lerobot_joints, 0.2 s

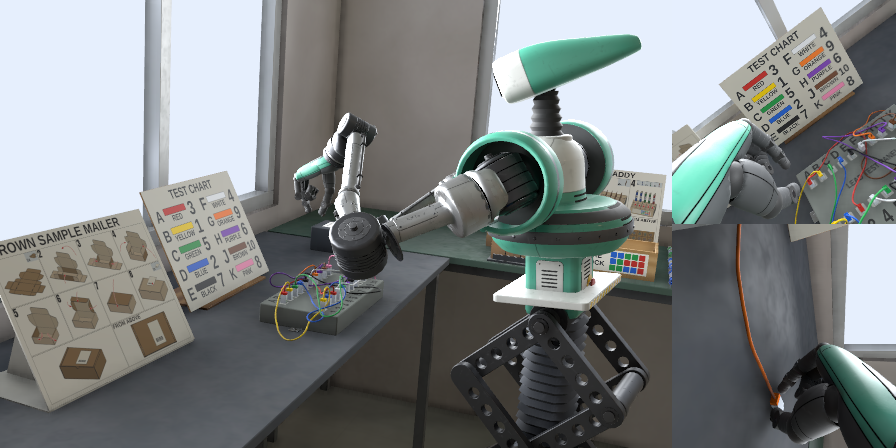R joints 90 37 -123 78 25 -58 62, 632 -318 12, 14 -64 -75, 99 14 6, 8, tips 13 30 124, 16 63 125, 6 44 74, -9 40 66, -22 39 59. L joints 59 42 -38 122 45 -99 56, 498 137 271, 4 -13 -99, -100 -5 -3, 9, tips 15 -30 124, 16 -64 125, 6 -43 74, -10 -40 66, -22 -39 60. Torso joints 259. Base. Camera -468 1707 635, 49 -85 -21, -86 -51 6
{"right_j1.pos": 90.4, "right_j2.pos": 36.6, "right_j3.pos": -122.9, "right_j4.pos": 78.3, "right_j5.pos": 24.7, "right_j6.pos": -58.2, "right_j7.pos": 62.3, "right_grip.pos": 9, "right_thumb_x.pos": 12.5, "right_thumb_y.pos": 30.1, "right_thumb_z.pos": 123.8, "right_index_x.pos": 15.5, "right_index_y.pos": 63.5, "right_index_z.pos": 125.2, "right_middle_x.pos": 6.4, "right_middle_y.pos": 43.6, "right_middle_z.pos": 74.1, "right_ring_x.pos": -9.5, "right_ring_y.pos": 40.3, "right_ring_z.pos": 65.8, "right_little_x.pos": -21.7, "right_little_y.pos": 39.2, "right_little_z.pos": 59.2, "left_j1.pos": 59.1, "left_j2.pos": 42.1, "left_j3.pos": -37.5, "left_j4.pos": 122.0, "left_j5.pos": 45.1, "left_j6.pos": -98.6, "left_j7.pos": 56.3, "left_grip.pos": 9, "left_thumb_x.pos": 15.1, "left_thumb_y.pos": -29.7, "left_thumb_z.pos": 124.4, "left_index_x.pos": 15.5, "left_index_y.pos": -63.9, "left_index_z.pos": 125.4, "left_middle_x.pos": 6.0, "left_middle_y.pos": -43.3, "left_middle_z.pos": 74.5, "left_ring_x.pos": -9.9, "left_ring_y.pos": -40.0, "left_ring_z.pos": 66.2, "left_little_x.pos": -21.6, "left_little_y.pos": -38.8, "left_little_z.pos": 59.8, "t1.pos": 259.4, "forward.pos": 0.0, "left.pos": 0.0, "turn_left.pos": 0.0}

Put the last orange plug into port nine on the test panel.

{"right_j1.pos": 89.9, "right_j2.pos": 36.6, "right_j3.pos": -123.1, "right_j4.pos": 77.9, "right_j5.pos": 24.4, "right_j6.pos": -57.7, "right_j7.pos": 62.7, "right_grip.pos": 9, "right_thumb_x.pos": 16.2, "right_thumb_y.pos": 31.1, "right_thumb_z.pos": 124.4, "right_index_x.pos": 15.6, "right_index_y.pos": 63.1, "right_index_z.pos": 125.2, "right_middle_x.pos": 6.4, "right_middle_y.pos": 44.2, "right_middle_z.pos": 74.1, "right_ring_x.pos": -9.5, "right_ring_y.pos": 39.7, "right_ring_z.pos": 65.2, "right_little_x.pos": -21.6, "right_little_y.pos": 39.2, "right_little_z.pos": 59.2, "left_j1.pos": 59.2, "left_j2.pos": 41.9, "left_j3.pos": -37.7, "left_j4.pos": 121.8, "left_j5.pos": 45.0, "left_j6.pos": -98.6, "left_j7.pos": 56.3, "left_grip.pos": 10, "left_thumb_x.pos": 15.0, "left_thumb_y.pos": -29.8, "left_thumb_z.pos": 124.4, "left_index_x.pos": 14.9, "left_index_y.pos": -65.0, "left_index_z.pos": 125.4, "left_middle_x.pos": 5.9, "left_middle_y.pos": -43.7, "left_middle_z.pos": 74.6, "left_ring_x.pos": -10.0, "left_ring_y.pos": -40.1, "left_ring_z.pos": 66.1, "left_little_x.pos": -21.2, "left_little_y.pos": -38.7, "left_little_z.pos": 60.1, "t1.pos": 259.0, "forward.pos": -0.1, "left.pos": -0.2, "turn_left.pos": 0.0}
